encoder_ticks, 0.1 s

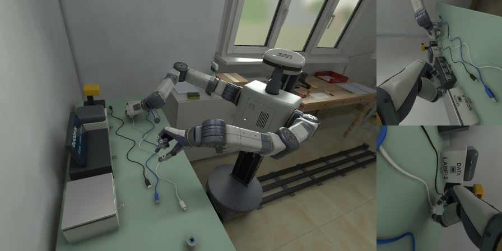R joints 115 64 -122 95 44 -83 39, 574 -547 23, -22 -67 -71, 95 -31 0, 16, tips 15 25 125, 15 69 126, 6 44 74, -10 40 66, -22 39 59. L joints 98 -2 -64 30 108 -67 -102, 749 -90 170, 64 -30 -71, 42 91 0, 17, tips 15 -25 124, 15 -69 125, 6 -44 74, -10 -40 66, -22 -39 59. Torso joints 524. Base. Camera 1059 264 638, -64 -51 -58, -68 73 11
3357,2773,659,3131,2549,1102,2486,16,15,25,125,15,69,126,6,44,74,-10,40,66,-22,39,59,3159,2027,1321,2387,3274,1291,887,17,15,-25,124,15,-69,125,6,-44,74,-10,-40,66,-22,-39,59,524,0,0,2048

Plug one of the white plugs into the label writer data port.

3331,2774,668,3132,2530,1105,2500,17,16,24,124,15,69,126,6,44,74,-10,40,66,-21,39,59,3157,2028,1320,2389,3274,1293,888,17,15,-25,124,15,-69,125,6,-44,74,-10,-41,66,-21,-39,60,525,0,0,2048
